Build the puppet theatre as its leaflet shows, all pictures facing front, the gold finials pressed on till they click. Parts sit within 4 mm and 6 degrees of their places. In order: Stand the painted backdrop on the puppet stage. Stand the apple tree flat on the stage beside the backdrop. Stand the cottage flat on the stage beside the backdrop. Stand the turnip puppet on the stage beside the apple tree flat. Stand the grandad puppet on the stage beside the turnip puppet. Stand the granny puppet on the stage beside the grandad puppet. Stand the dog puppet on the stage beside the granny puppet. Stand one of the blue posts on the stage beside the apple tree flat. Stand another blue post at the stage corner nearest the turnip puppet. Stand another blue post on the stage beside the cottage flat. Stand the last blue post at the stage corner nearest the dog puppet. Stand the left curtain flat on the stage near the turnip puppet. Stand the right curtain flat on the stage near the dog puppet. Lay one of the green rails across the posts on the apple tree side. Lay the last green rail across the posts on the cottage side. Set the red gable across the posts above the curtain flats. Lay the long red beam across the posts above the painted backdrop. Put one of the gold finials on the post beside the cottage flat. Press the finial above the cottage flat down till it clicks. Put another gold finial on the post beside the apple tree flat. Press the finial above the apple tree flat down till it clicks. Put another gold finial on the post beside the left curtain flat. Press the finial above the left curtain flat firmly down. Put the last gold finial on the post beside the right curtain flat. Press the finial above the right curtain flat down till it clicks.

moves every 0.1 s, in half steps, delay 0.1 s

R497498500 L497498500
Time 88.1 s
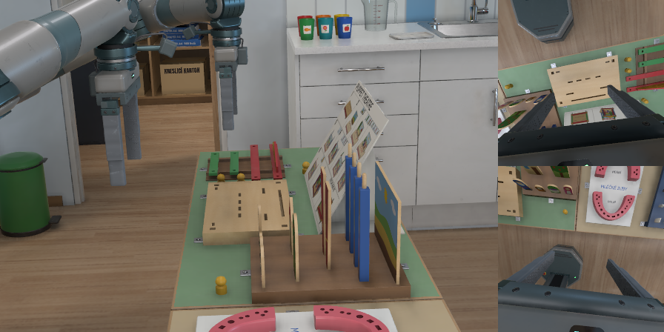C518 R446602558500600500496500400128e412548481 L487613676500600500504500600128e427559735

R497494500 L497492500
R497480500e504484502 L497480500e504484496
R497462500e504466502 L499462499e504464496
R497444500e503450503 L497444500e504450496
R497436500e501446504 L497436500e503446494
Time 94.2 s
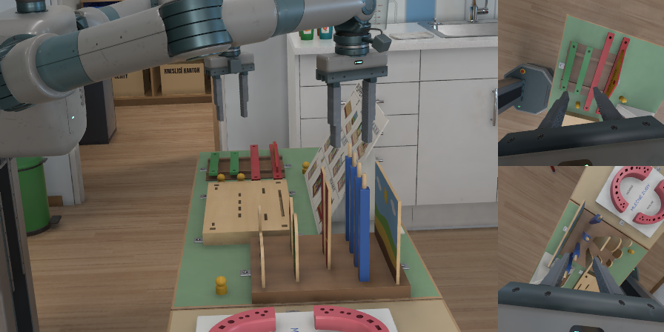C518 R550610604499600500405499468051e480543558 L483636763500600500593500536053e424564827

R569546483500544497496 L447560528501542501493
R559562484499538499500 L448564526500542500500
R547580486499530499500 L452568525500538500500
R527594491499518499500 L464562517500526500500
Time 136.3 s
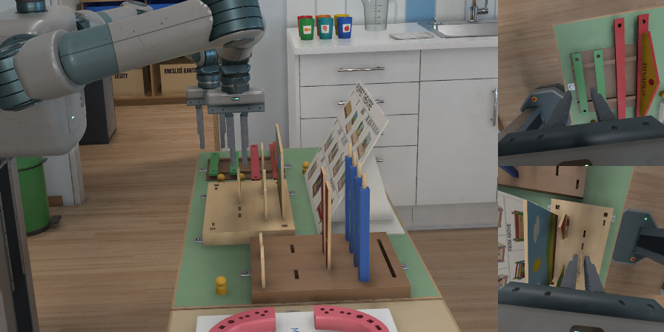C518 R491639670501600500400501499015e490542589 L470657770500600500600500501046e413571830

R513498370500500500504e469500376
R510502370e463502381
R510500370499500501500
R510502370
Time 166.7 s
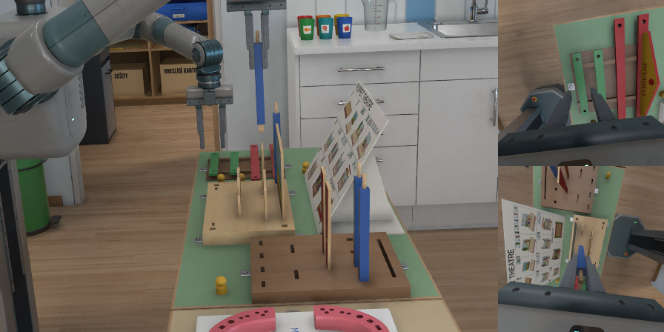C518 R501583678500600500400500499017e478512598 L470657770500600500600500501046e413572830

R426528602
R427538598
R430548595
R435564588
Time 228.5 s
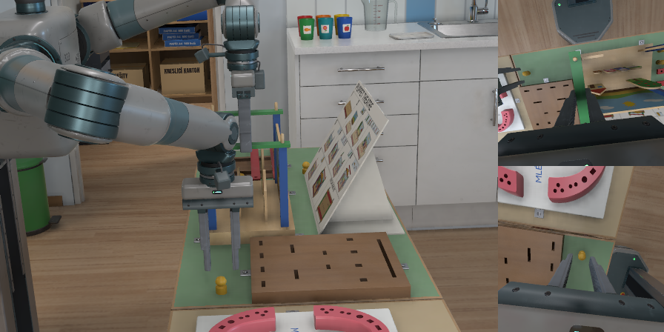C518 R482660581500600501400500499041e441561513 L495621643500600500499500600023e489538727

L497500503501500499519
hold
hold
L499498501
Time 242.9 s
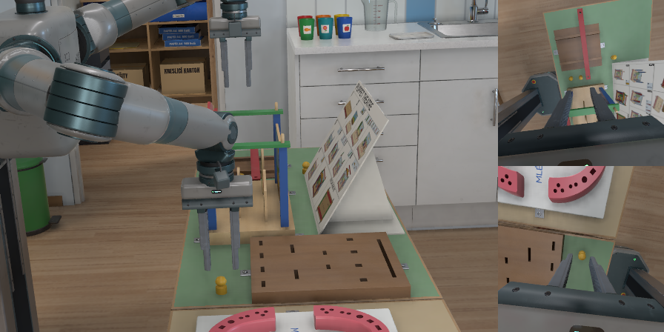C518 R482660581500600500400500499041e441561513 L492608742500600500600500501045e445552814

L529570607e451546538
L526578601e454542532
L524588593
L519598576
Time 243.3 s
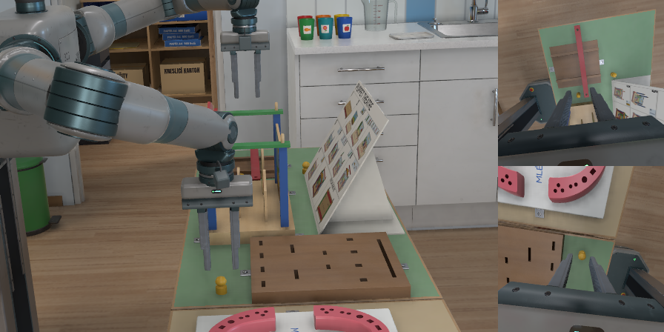C518 R482660581500600500400500499041e441561513 L497622761500600500600500501045e435560821

L514602556
L507590531501502499500
L502568514
L498538504
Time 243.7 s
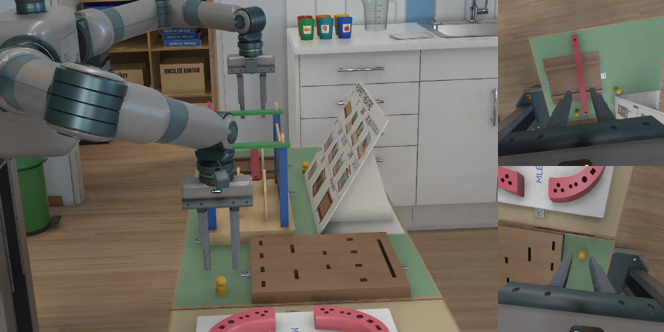C518 R482660581500600500400500499041e441561513 L500637770500600500600500501045e433566823

hold
L497502500
hold
hold
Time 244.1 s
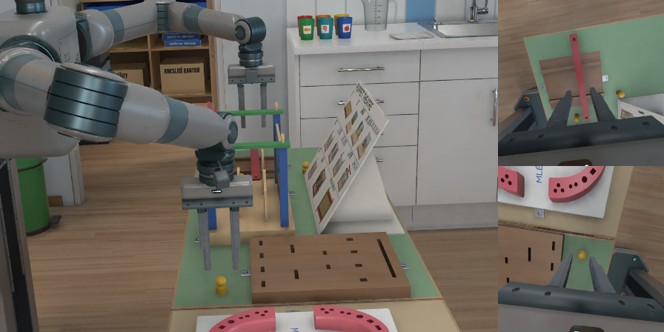C518 R482660581500600500400500499041e441561513 L500643771500600500600500500045e433568823

hold
L499498499
L500498497
hold
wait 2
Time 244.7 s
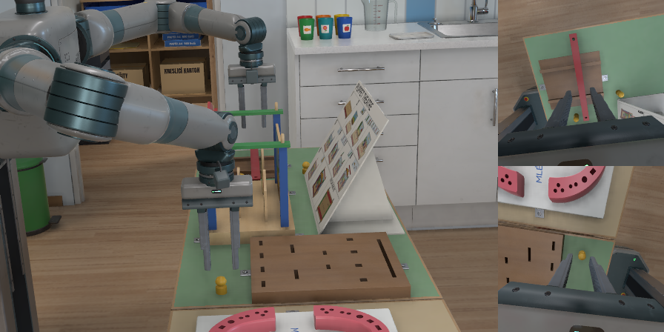C518 R482660581500600500400500499041e441561513 L500643771500600500600500500045e433568823

L497524500
L496552501
L496580501500498500500e510520496
L497590500
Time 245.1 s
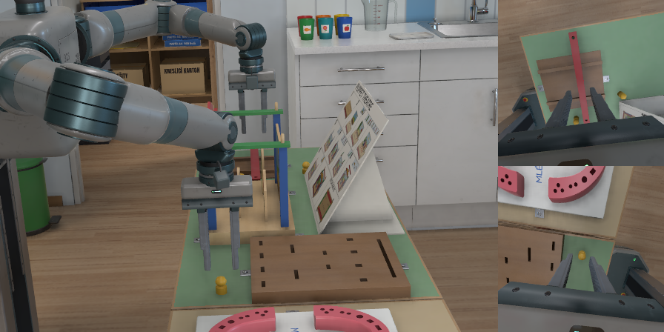C518 R482660581500600500400500499041e441561513 L500650771500600500600500501045e434570822

L497594500
L497588500
L497572500
L497552500
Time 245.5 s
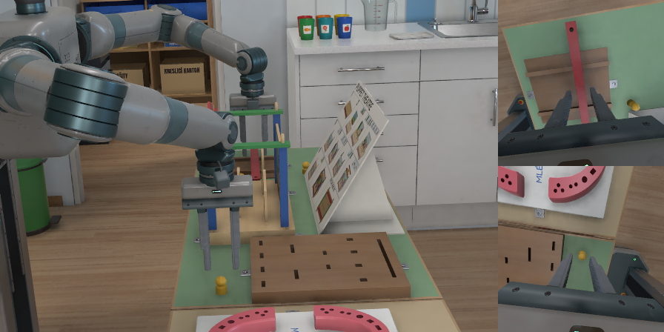C518 R482660581500600500400500499041e441561513 L500667771500600500600500501045e436575821

L497530500
hold
hold
hold
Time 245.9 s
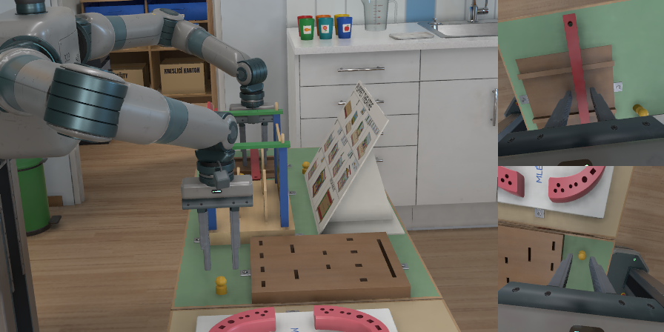C518 R482660581500600500400500499041e441561513 L500671771500600500600500501045e436577821

L500496500500500500460
L500498500500500500460
L499498499500500500464
hold
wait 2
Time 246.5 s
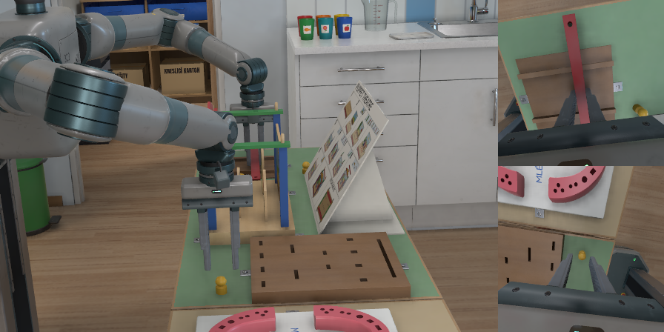C518 R482660581500600500400500499041e441561513 L500671771500600500600500501023e436577821

L499468501
L499436501
L499402499
L496384498e493456507
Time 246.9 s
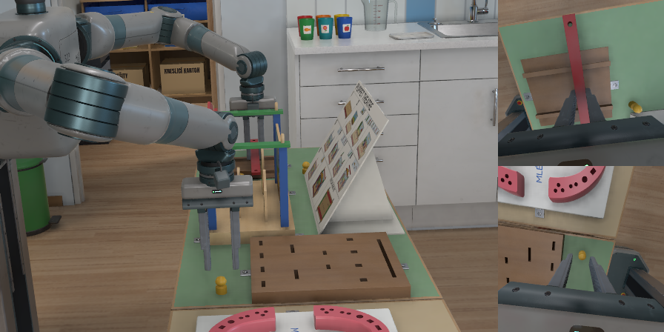C518 R482660581500600500400500499041e441561513 L500662771500600500600500501023e434574822

L499374499
L497370500
L497372500
L499372496
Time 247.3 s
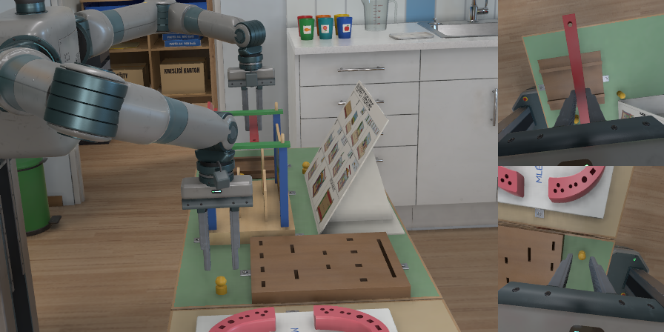C518 R482660581500600500400500499041e441561513 L500642771500600500600500501023e433568823

L501374483e513452491
L504380466
L506396439
L510416414
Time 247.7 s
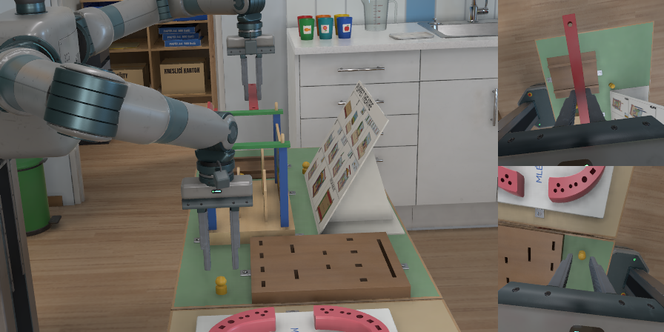C518 R482660581500600500400500499041e441561513 L500620767500600500600500501023e434560822

L514440394
L517460383
L517472377e586466431
L517478375
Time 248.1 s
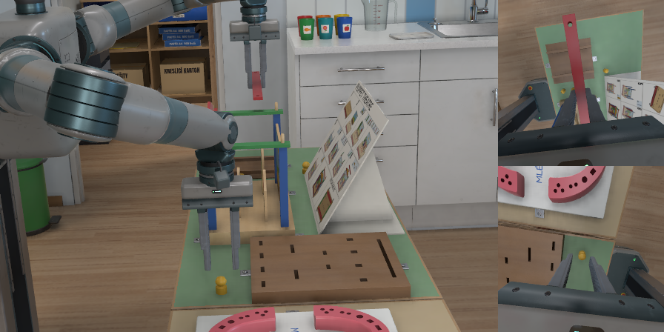C518 R482660581500600500400500499041e441561513 L504609745500600501600500501023e450552810

L517478375
L516480376
L517480375
L519480376e573474405
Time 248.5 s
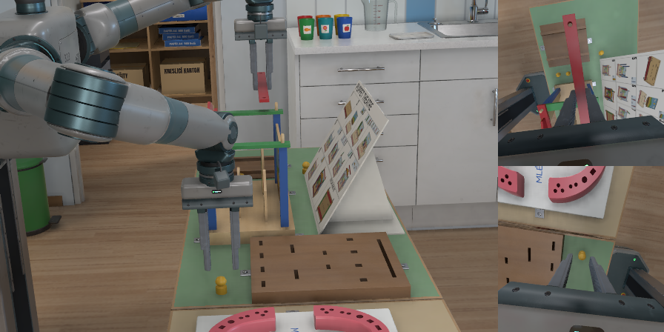C518 R482660581500600500400500499041e441561513 L507606723500600501600500501023e465547796

L517482375e567474402
L516484376e563476397
L516490376e559484396
L517494377e555490394
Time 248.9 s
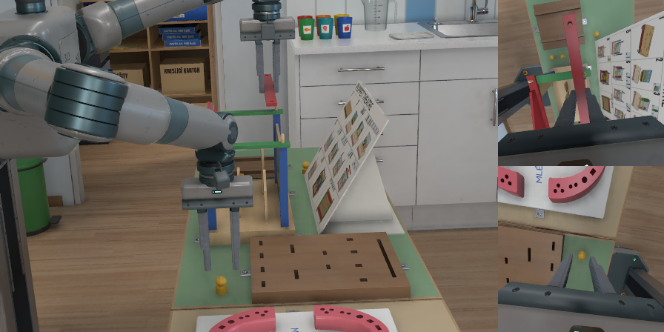C518 R482660581500600500400500499041e441561513 L511603700500600501600500501023e477542777

L517508383e549500397
L515522393e542506404
L510536428e529518435
L504540463
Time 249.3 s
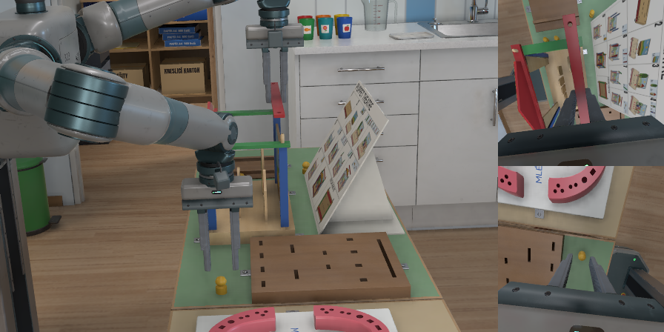C518 R482660581500600500400500499041e441561513 L514606681500600501600500501023e484542760

L500528492
hold
hold
hold
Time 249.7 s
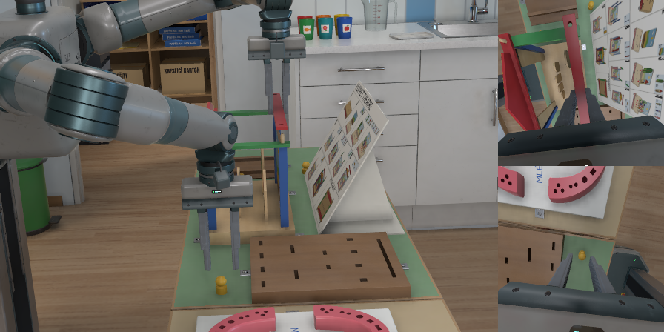C518 R482660581500600500400500499041e441561513 L514610680500600500600500501023e485545759

L497498500
L499500501
L499508501
L500518503
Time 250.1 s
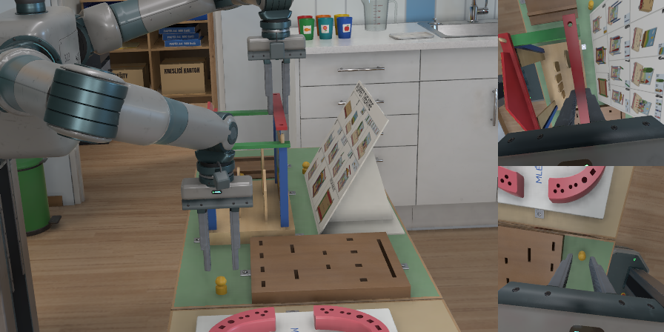C518 R482660581500600500400500499041e441561513 L514611679500600500600500501023e485545759

L499522501
L497522503
L497520503
L497520503
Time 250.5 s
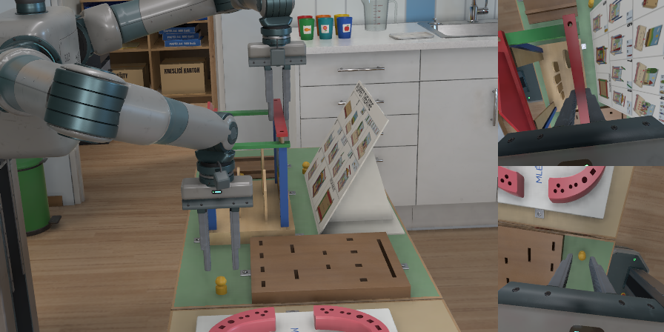C518 R482660581500600500400500499041e441561513 L515615679500600500600500501023e486547760

L497520503
L497518503
hold
L499504501
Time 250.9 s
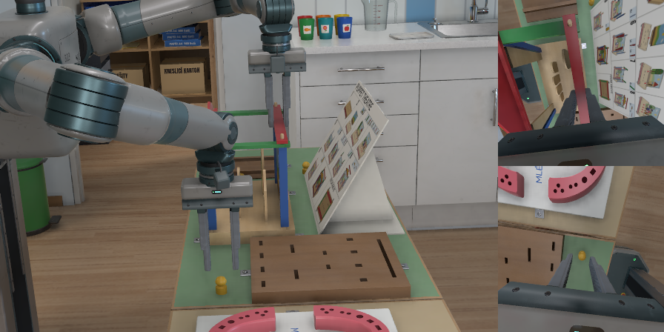C518 R482660581500600500400500499041e441561513 L514618680500600500600500501023e486549760

hold
hold
L499500501500500500519
hold
hold
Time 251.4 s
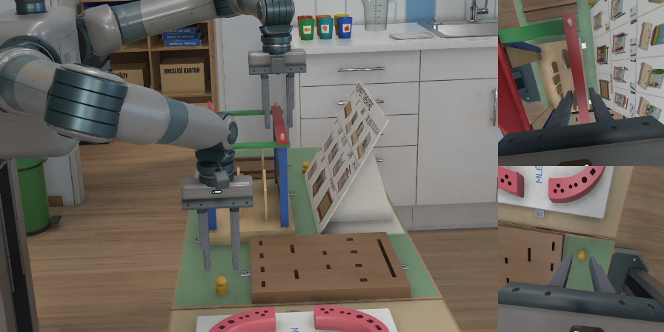C518 R482660581500600500400500499041e441561513 L515619679500600500600500501042e486550760

L497498503
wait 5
L498498504
hold
hold
hold
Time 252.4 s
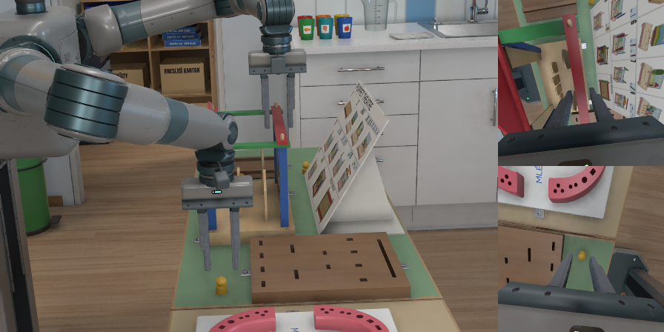C518 R482660581500600500400500499041e441561513 L515619680500600500600500501042e486550760

R496516504
R493534507
R493550507e515540508
R494554505
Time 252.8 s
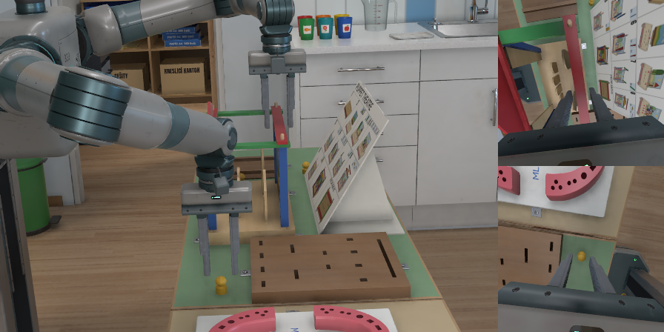C518 R482665581500600500400500499041e442564514 L515619680500600500600500501042e486550760

R497548503
R497534503
R497518503
R499506501
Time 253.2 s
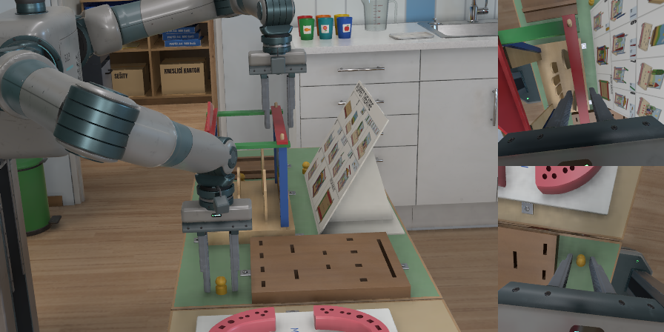C518 R481672582500600500400500499041e443569514 L515619680500600500600500501042e486550760

L497498503
hold
hold
R499498501500500500460
hold
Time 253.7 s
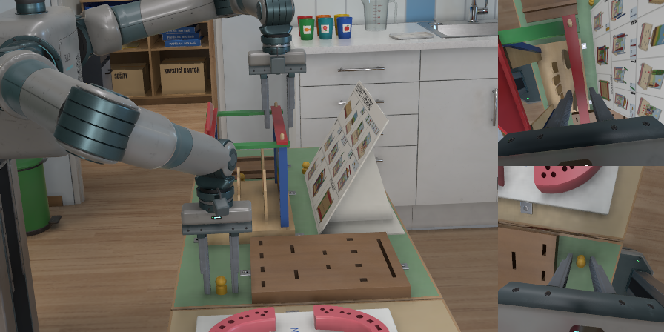C518 R481673582500600500400500499026e443569514 L515619680500600500600500501042e486550760

hold
hold
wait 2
R500468506 L497472503
R504436513 L500444508
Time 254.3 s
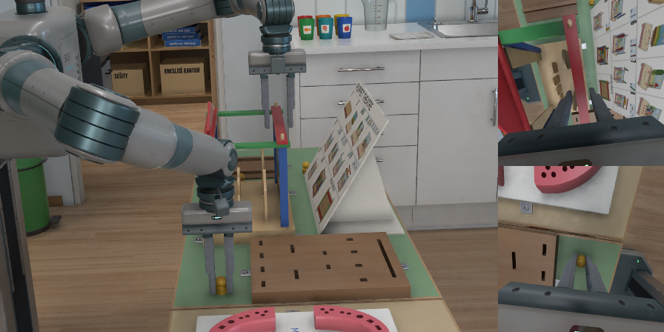C518 R481672582500600500400500499021e443569514 L515618680500600500600500501042e486550760

R515406530 L506422533496500498500
R524396549e534450525 L512420560493500498500e474468551
R533394565e554444540 L522442589490500501500e465484577
R537398575e562442549 L529468607489500500500
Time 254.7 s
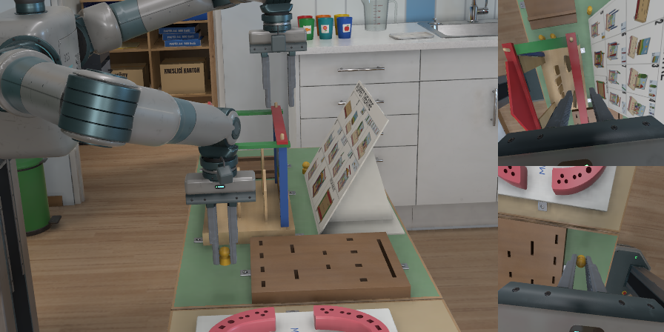C518 R485654589500600500400500499021e447560517 L517605688501600497600500501042e482544768

R541404579e563444553 L531494616487500501500
R542408581e564446560 L531506616489500500500
R542410584e564446566 L530516614489500500500
R542412584e563446573 L529524613489500500500
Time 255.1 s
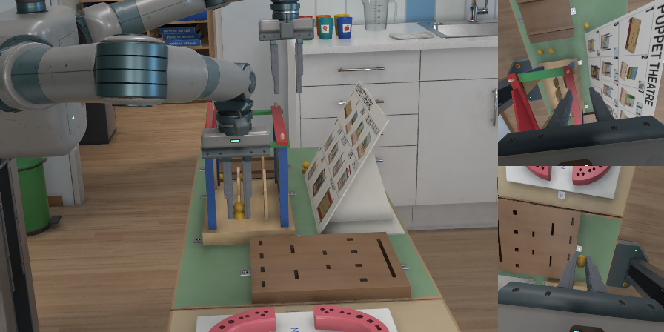C518 R492640601500600500400500499021e456553525 L522605706500600490600500501042e476546781

R545412586 L530530611489500500500
R544414588 L529536610489500500500
R546416588 L529544607489500500500
R546418588 L528554603489500500500
